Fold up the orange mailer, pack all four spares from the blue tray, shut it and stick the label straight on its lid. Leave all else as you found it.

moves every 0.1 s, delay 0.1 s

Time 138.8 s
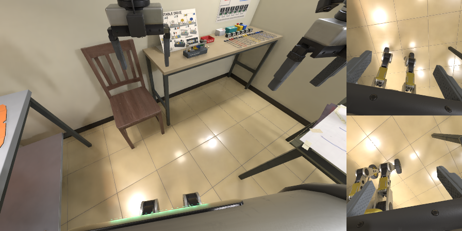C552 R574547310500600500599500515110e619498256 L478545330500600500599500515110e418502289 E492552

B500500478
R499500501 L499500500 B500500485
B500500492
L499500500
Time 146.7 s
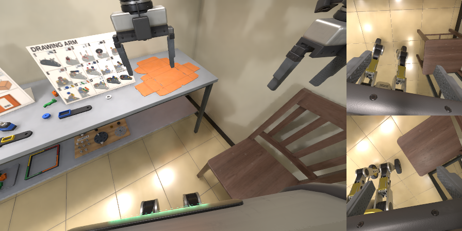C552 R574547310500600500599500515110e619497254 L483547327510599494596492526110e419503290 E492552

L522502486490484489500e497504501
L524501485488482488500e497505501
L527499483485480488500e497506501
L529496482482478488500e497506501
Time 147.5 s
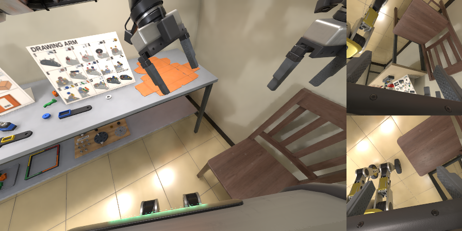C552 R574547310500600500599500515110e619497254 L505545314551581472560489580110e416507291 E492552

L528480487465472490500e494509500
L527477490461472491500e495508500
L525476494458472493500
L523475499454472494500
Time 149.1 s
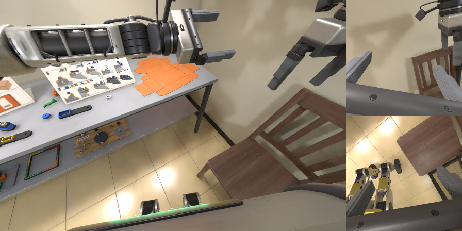C552 R574547310500600500599500515110e619497254 L530528338595504530528533410110e412522292 E492552

L490549520453474500500
L487549515458474503500
L483548508462475505500e510504504
L480546502466475507500e508499503
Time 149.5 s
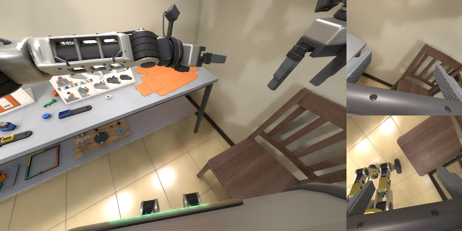C552 R574547310500600500599500515110e619497254 L526548347578534552561472426110e415527294 E492552

L477544497469475508500e509499503
L475541492472475509500
L474536487474475509500
L474531483476476509500
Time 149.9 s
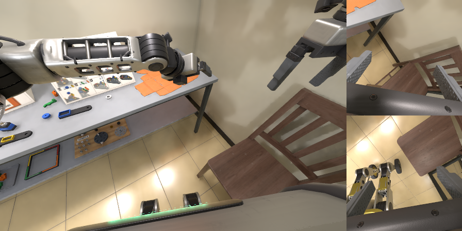C552 R574547310500600500599500515110e619497254 L517567346553566553585454472110e419527295 E492552

L474528481479478510500
L474524481481480511500
L475519480484481511500
L477515479486482510500e507502502
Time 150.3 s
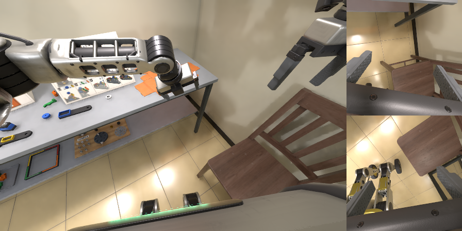C552 R574547310500600500599500515110e619497254 L506579338526587541592465516110e422527296 E492552

L478512480488484510500e505505502
L480509482489486510500
L483506484491488509500
L485505485493490508500
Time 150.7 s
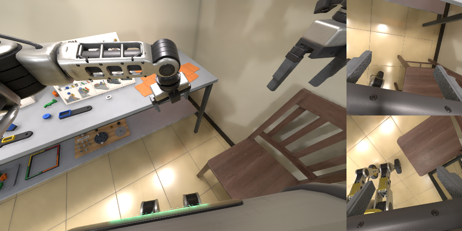C552 R574548310500600500599500514110e620498255 L496585330504596528589484543110e424529297 E492552

L487503488495492507500
L490502490496493506500
L492501493497495504500
L495500495498497503500
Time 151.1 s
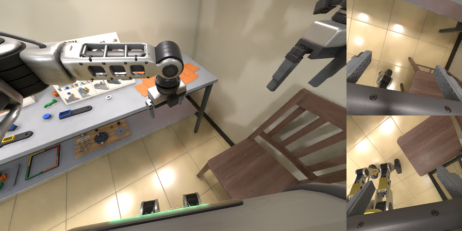C552 R574548310500600500599500515110e620498255 L491586324491598519583497555110e425528297 E492552

L497500497
hold
hold
hold
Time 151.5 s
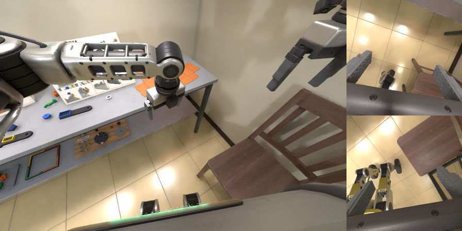C552 R574548310500600500599500515110e620498255 L489586323488598517582500557110e425528297 E492552

hold
R502501501500502501500
R505503502501505502500
R507505503501508503500
R509506505501511503500e504509494
R511508506501514504500e505512494
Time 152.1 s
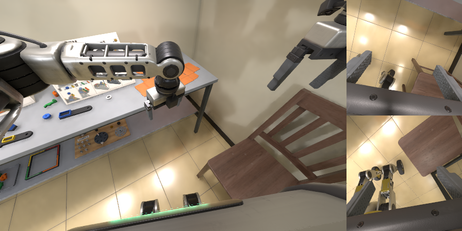C552 R576549311497600501600503508110e621501254 L489586323488598517582500557110e425528297 E492552

R512511507501516505500e507518494
R511514508501517506500e509522494
R510517509501518507500e508525496
R508520510500519507500e507527499
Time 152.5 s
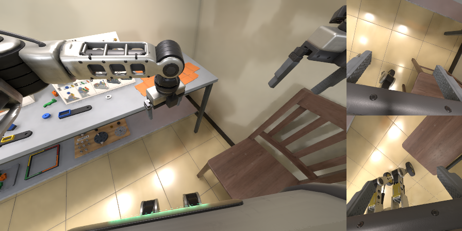C552 R581553314490599504598510485110e624507251 L489586323488598517582500557110e425528297 E492552

R505523512498520508500e506529503
R501525514498519508500e504530507
R496527515497518507500e503530510
R491528515496517506500e500529514
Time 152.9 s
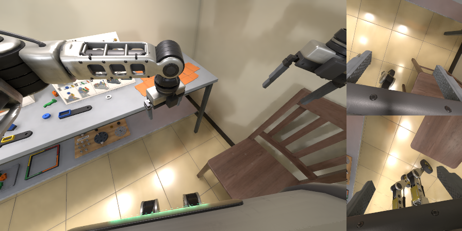C552 R583562319480598506588521458110e626520252 L489586323488598517582500557110e425528297 E492552

R486528517496516506500e498529518
R482527518496515505500
R478525519496513503500e492527526
R475523520496512501500e491510528
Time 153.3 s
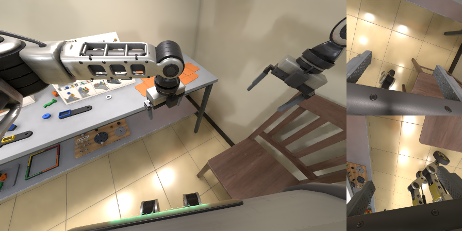C552 R577575326473596506574524437110e625534260 L489586323488598517582500557110e425528297 E492552

R473520520497511499500e490504528
R473519519498509498500e487505530
R474516518498508497500e486504529
R477511517499507496500e486500527
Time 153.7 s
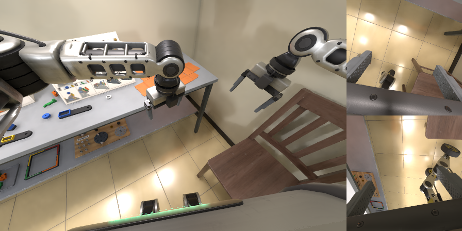C552 R566583334474597505563521425110e620537272 L489586323488598517582500557110e426528297 E492552

R479509516501506494500e487497524
R483507514501505494500e487495522
R486505513502505494500e487494520
R488503512502505494500e489491517
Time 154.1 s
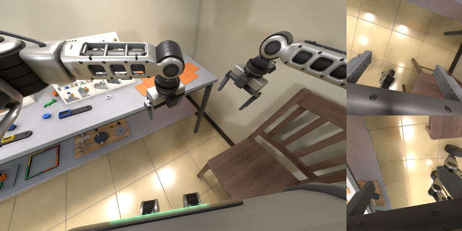C552 R557587341482598507557516419110e614537283 L489586323488598517582500557110e426528297 E492552

R491501510502504495500e490492514
R494500509502503496500e492495510
R495501506502502497500e494495508 Le500501501
R497501504e496497505
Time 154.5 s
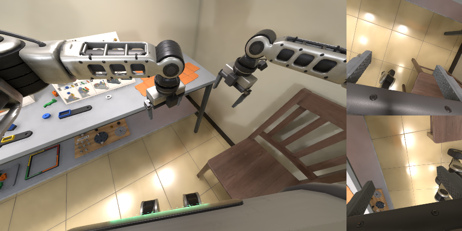C552 R553589346490599510553514416110e610534289 L489586323488598517582500557110e426528297 E492552

R498499502501500499500e499497502
R500499501e499498501
L500500500
hold
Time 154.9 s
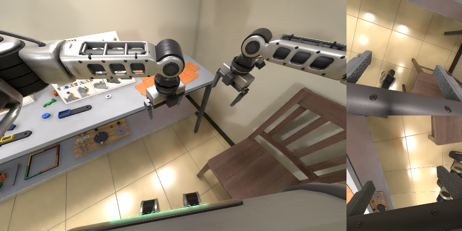C552 R552588347493599512553514416110e609532291 L489585323488598517582500557110e425528297 E492552

hold
B503500500
B514500500
B530500500
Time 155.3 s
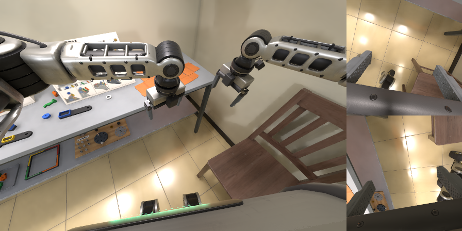C552 R552589347492599512553514416110e609533291 L489586323488598517582500557110e425528298 E492552

B545500500
B553500500
B555500500
B550500499
